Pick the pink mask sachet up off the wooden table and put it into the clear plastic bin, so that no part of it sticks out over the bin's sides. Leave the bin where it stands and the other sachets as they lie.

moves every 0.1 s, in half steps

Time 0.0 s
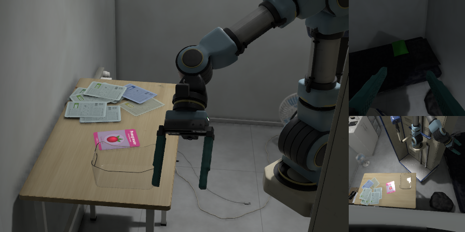C530 R510644442489562422405517527080e591571528

hold
R497502514500502500500
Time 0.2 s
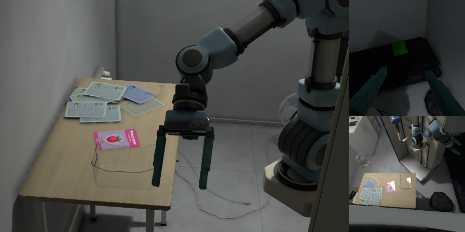C530 R510644442489562422405517527080e591571528

R491506534503506499500
R483510557503508499500
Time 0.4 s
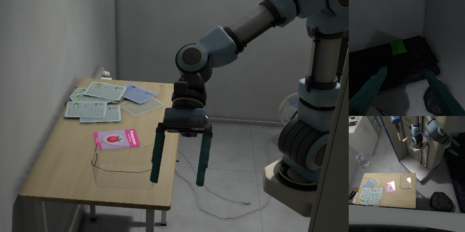C530 R508645447487563423406517530080e592571528

R477514576505512498500
R473518590505514498500
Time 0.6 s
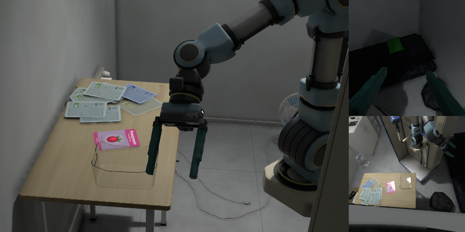C530 R506647456484564425408517535080e594571530

R470522600505516498500
R468524604505516498500
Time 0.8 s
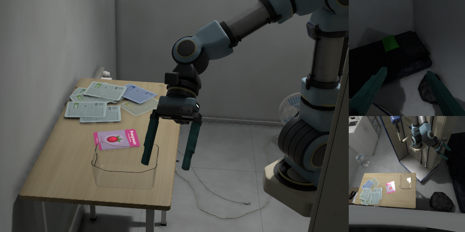C530 R502650467479565427410517541080e595571531

R469524602506516497500
R469524602508516498500
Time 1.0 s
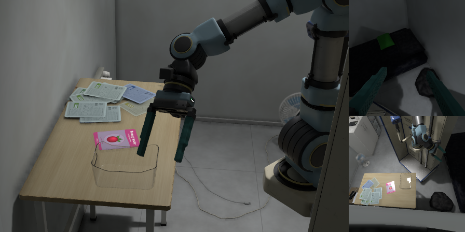C530 R499652478476567430413517546080e595571531

R469526602508516498500
R469528602506516497500
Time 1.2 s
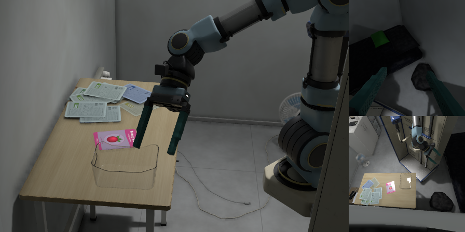C530 R496655490473569433416516552080e594571531

R469528602505516498495
R469528602507516499500
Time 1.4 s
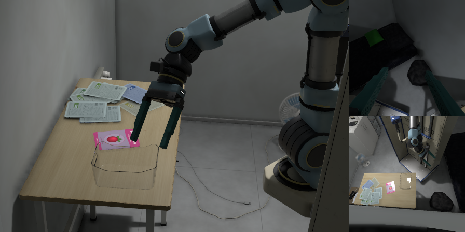C530 R492659501469571436419516557075e591571531

R470530600508516498495
R470532600506516497500
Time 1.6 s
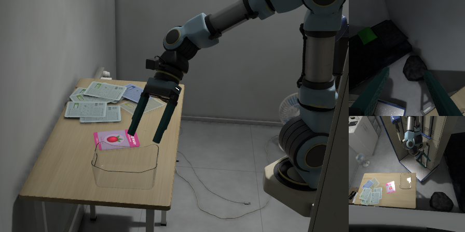C530 R489662512466573440423515562070e587571531

R471532598505516498495
R471534598507516499500
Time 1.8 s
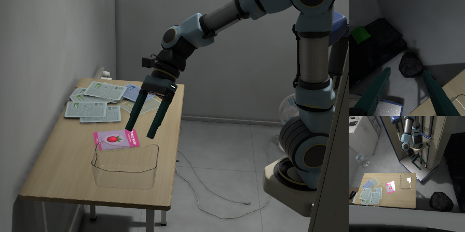C530 R486666523463574444427514567065e582572531

R470536600507516499496
R470536600506518497500
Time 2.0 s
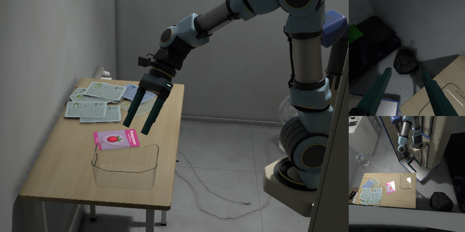C530 R483670534460575448432513572061e576573531

R472538597506518497495
R472540597507516499500
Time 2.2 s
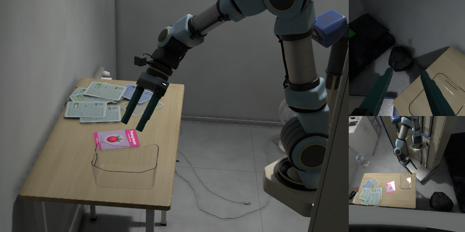C530 R480674545458577452437512576056e569574532

R472540597507516499496
R474542598505516498500e429526514
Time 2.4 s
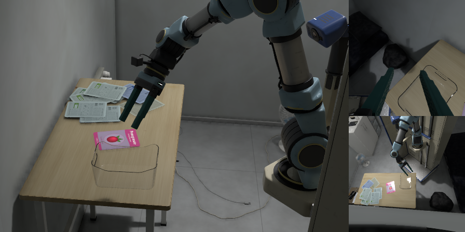C530 R477679556455578457441511580052e561577533

R473544595505516498495
R473548595508516498500
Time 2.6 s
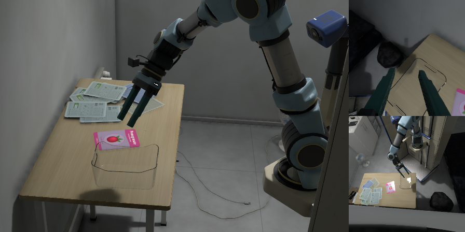C530 R474684566454580461446510584047e553580535

R476550594508518498497
R475550591505518498500
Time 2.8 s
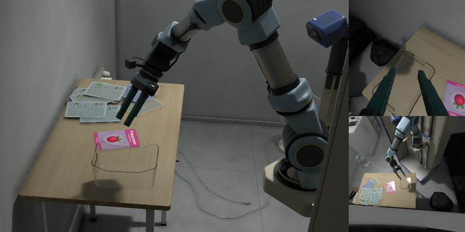C530 R471690576452581466452508587044e546584538

R475554591505516498500
R476558590507516499500
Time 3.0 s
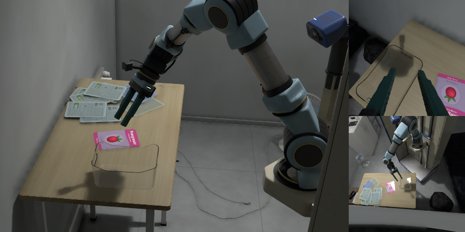C530 R468696587451582471457507590044e539589543

R475558587507516499500
R476562585505516498500
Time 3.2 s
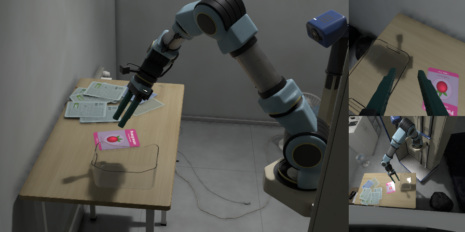C530 R465703596450583476463505593044e533594547

R478566582505518498500e448556537
R480568578507518499500e451558535
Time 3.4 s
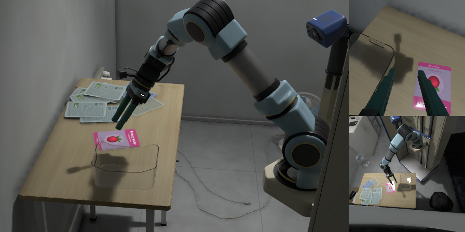C530 R463710605449584481469503595044e527601552

R480572574507516499500
R484570567505512498500
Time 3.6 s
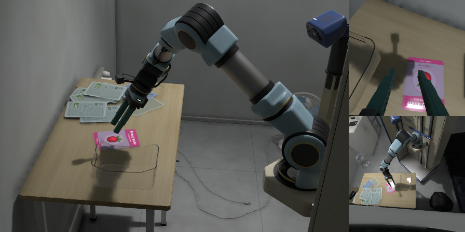C530 R461719613449585485474501597044e522608557

R487562552504508500500
R491550538
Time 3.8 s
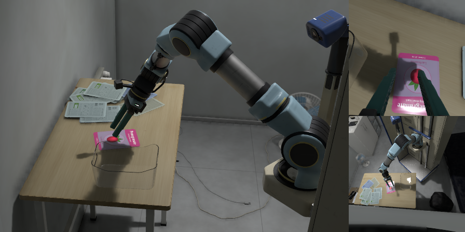C530 R459726619449585487477500597044e519614561

R493536526
R497522514
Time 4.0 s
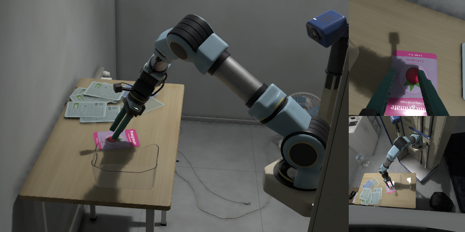C530 R459729621449585488477500597044e517618564

R499506506
hold
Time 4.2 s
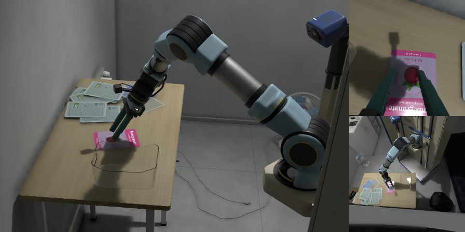C530 R459730622448585488477500597044e517619565

R501498498
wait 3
R501496498
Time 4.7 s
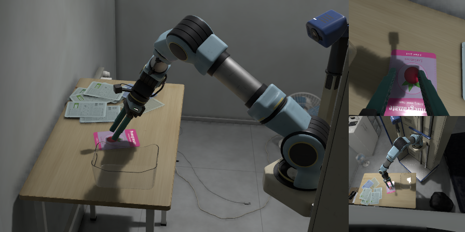C530 R458730622448585488477500597044e517619565

hold
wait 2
R502500501
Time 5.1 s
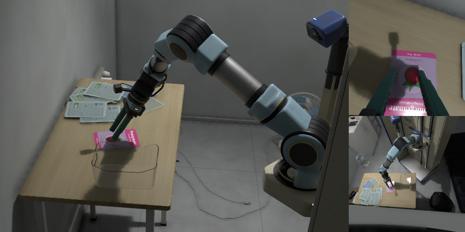C530 R458729621448585488477500597044e517618565

R505504503
R504506505
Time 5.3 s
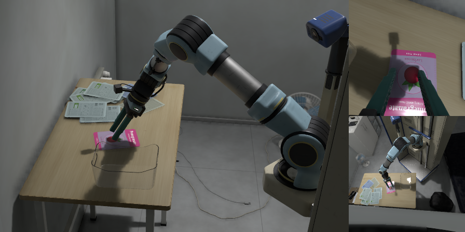C530 R459730622448585488477500597044e517619565

R504508505
R504508505
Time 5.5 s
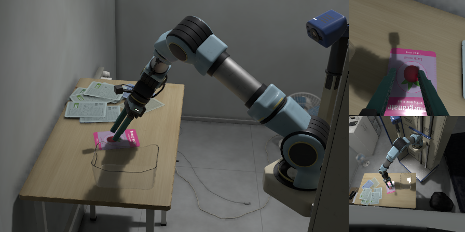C530 R459731622448585488477500597044e517620566

R506506506
R505506507
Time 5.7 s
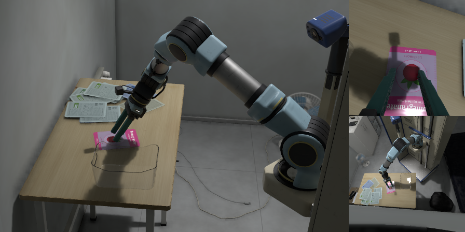C530 R460732623448585488477500597044e517620566

R505508507
R504508505
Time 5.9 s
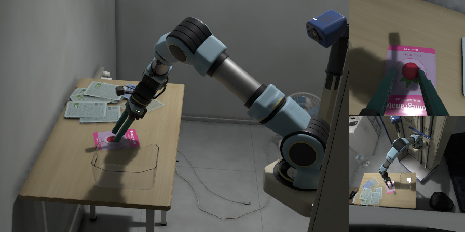C530 R460733624448585488477500597044e517621567

R504508502
R502510501
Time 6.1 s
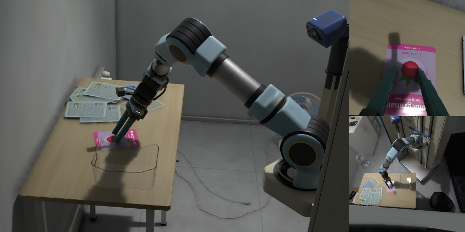C530 R460734624449585488477500597044e516622568

R502510501
R500508500
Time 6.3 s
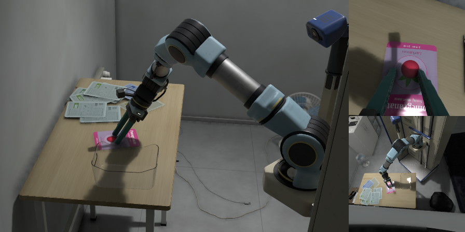C530 R460735624448585488477500597044e516622568

R500498500
hold
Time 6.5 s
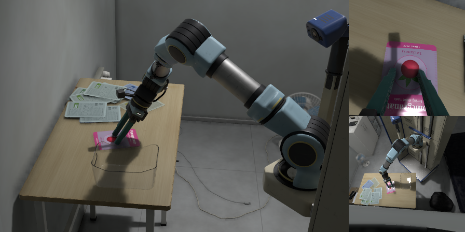C530 R460735624448585488477500597044e516622568

hold
hold
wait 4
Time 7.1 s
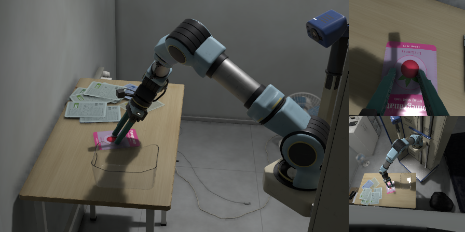C530 R460735624449585488477500597044e516622568

R501500498498500499490
R501500498498500499490
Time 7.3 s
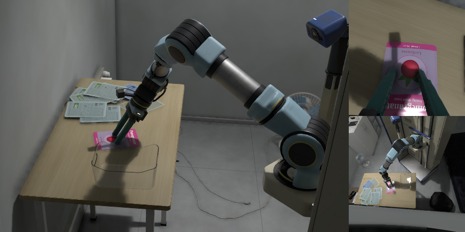C530 R460735624449585487477500597040e516622568

R503500499500500500490
R502500501500500500490
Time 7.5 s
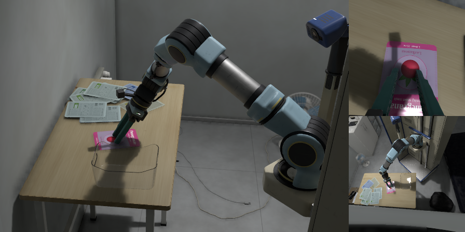C530 R460735624449585488477500597035e516622568

R500500500500500500490
R500500500500500500490
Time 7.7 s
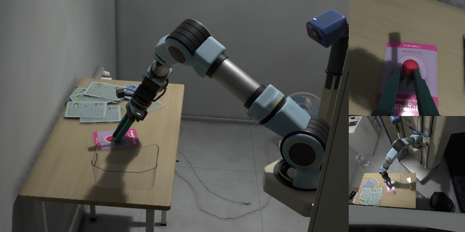C530 R460735624449585488477500597025e516622568

R501500498500500500490
R503500499500500500490
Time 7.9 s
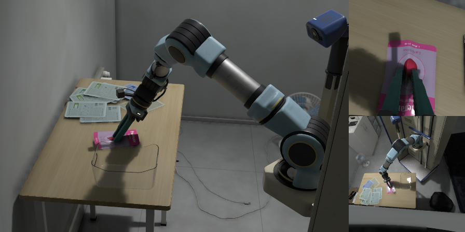C530 R460735624449585488477500597015e516622568

R501500498500500500491
R501500498500500500492
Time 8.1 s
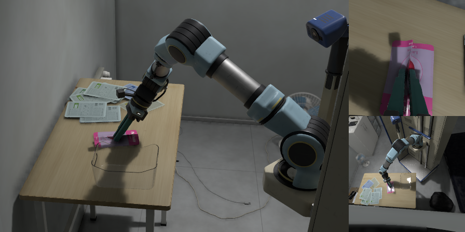C530 R460735624449585488477500597006e516622568

hold
R501500498500500500495
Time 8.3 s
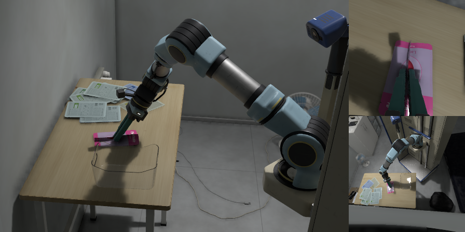C530 R460735624449585488477500597002e516622568

hold
hold
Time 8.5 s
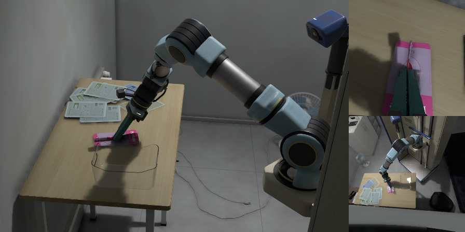C530 R460735624448585488477500597001e516622568

R500500500
hold
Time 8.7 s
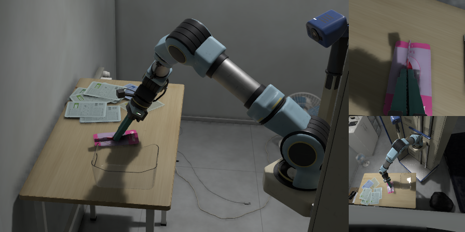C530 R460735624449585488477500597001e516622568

hold
hold
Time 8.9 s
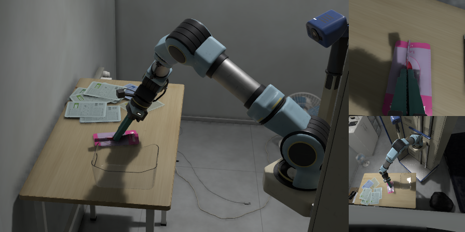C530 R460735624449585488477500597001e516622568

hold
hold
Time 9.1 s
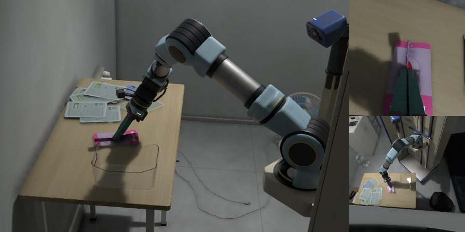C530 R460735624449585488477500597001e516622568

hold
hold
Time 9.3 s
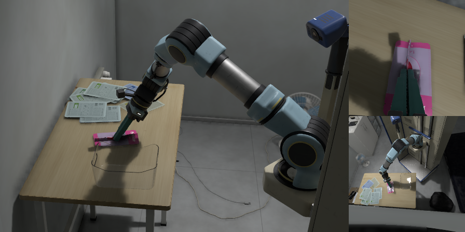C530 R460735624449585488477500597001e516622568

R501486498
R501470498
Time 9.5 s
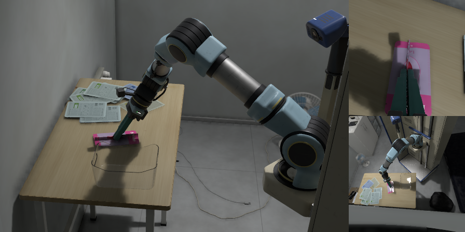C530 R461733624449585488477500597001e517622568

R501450494
R504436489
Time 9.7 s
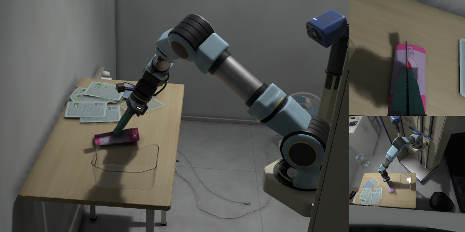C530 R461728623448585488477500597001e518618567

R505422478498504499500
R509418466499510497500
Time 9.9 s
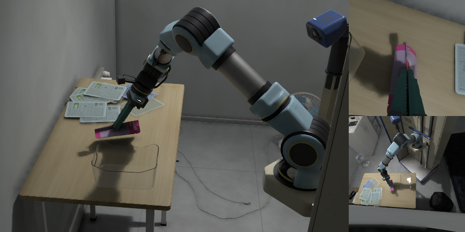C530 R461719620449585488479501598001e521613563

R512418452501512498500e530434432
R514426441501512498500
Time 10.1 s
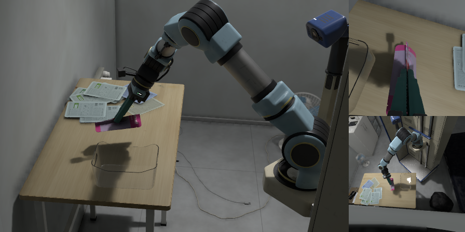C530 R463711614449585491484500599001e524605556

R517438432499510497500
R519446424499510497500
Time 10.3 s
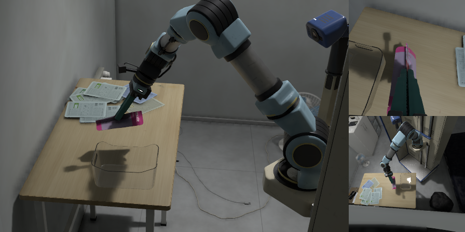C530 R465704607449586493488501599001e529598548

R519456419501512498500
R521466416501512498500
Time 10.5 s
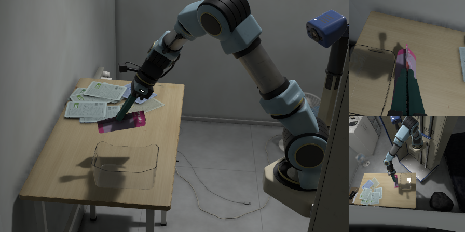C530 R467700597449586496493500600001e535592541

R524476410499510497500
R523486412499510497500
